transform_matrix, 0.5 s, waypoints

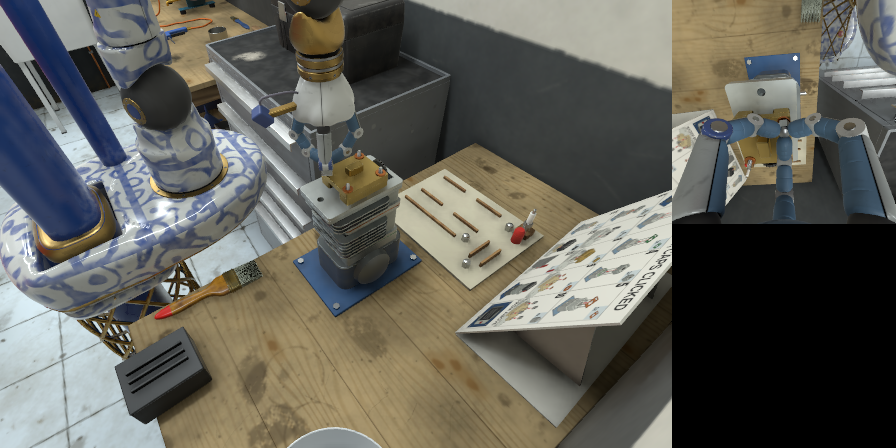R 230 -278 262, 0 1 -100, 57 82 1, 10, tips 0 -13 133, 12 7 133, -10 6 134. Base. Camera -11 -678 622, 36 58 -73, 82 -57 -4
matrix: -0.822 0.569 0.003 0.230 0.569 0.822 0.006 -0.278 0.001 0.007 -1.000 0.262; gripper: 0.010; thumb: 0.000 -0.013 0.133; index: 0.012 0.007 0.133; middle: -0.010 0.006 0.134
base: 0.000 0.000 0.000

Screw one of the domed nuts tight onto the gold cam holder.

matrix: 0.180 0.984 0.000 0.229 0.983 -0.180 0.016 -0.278 0.016 -0.003 -1.000 0.260; gripper: 0.000; thumb: 0.000 -0.010 0.130; index: 0.005 0.003 0.129; middle: -0.006 0.004 0.129
